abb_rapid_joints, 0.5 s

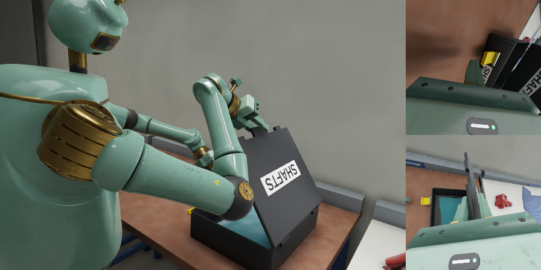R joints 67 5 -45 114 64 -145 -116, 558 -44 336, 84 2 -54, 36 -76 54, 23. L joints 67 52 -76 86 117 -49 55, 565 204 61, 30 -63 -71, 30 -65 70, 0. Torso joints 325. Base. Camera 62 -705 509, 41 88 -24, 91 -41 4
T_ROB_R: MoveAbsJ [67.1,5.2,-44.7,114.2,64.2,-144.9,-115.7], vmax, fine, tool0;
T_ROB_R: g_MoveTo 23.1;
T_ROB_L: MoveAbsJ [66.6,51.8,-76.3,86.3,116.6,-49.4,55.4], vmax, fine, tool0;
T_ROB_L: g_MoveTo 0.0;
Set_torso [324.7];
Set_base [0.0,0.0,0.0];

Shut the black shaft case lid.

T_ROB_R: MoveAbsJ [66.5,3.4,-51.4,113.6,59.2,-145.6,-114.3], vmax, fine, tool0;
T_ROB_L: g_MoveTo 0.3;
Set_base [-0.1,0.0,0.0];
